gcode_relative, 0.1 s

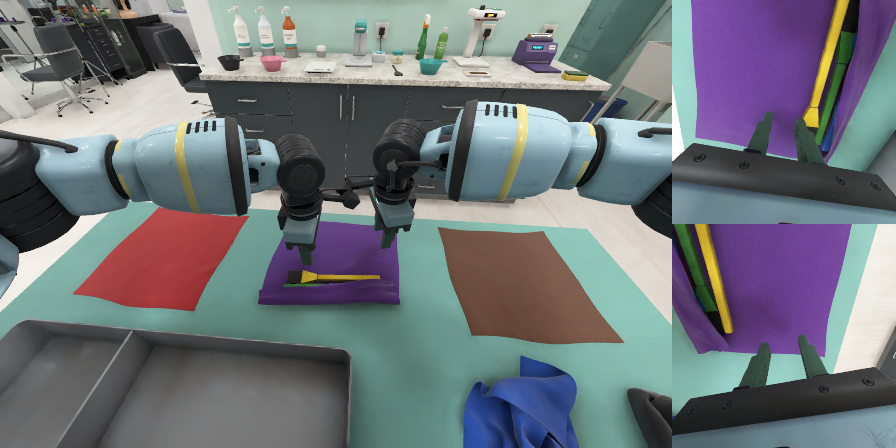R 557 -101 873, 7 -2 -100, 98 18 7, 39. L 520 56 859, -1 0 -100, -100 10 1, 31. Base. Head 0 46. Camera 211 0 1262, 70 0 -72, 0 -100 0

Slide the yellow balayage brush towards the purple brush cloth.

T1 G91 G1 X3.9 Y-3.1 Z1.4 A-0.4 B-0.6 C3.5 S33.0
T2 G91 G1 X-1.3 Y-2.6 Z-0.2 A0.0 B0.0 C0.3 S24.6
